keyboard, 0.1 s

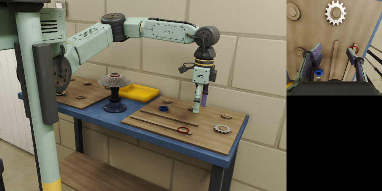R 212 334 816, -1 100 0, -39 -1 -92, 68. Base. Camera 424, 1 35 94, 100 -3 0

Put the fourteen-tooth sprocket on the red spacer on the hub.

> d19 f6 s9
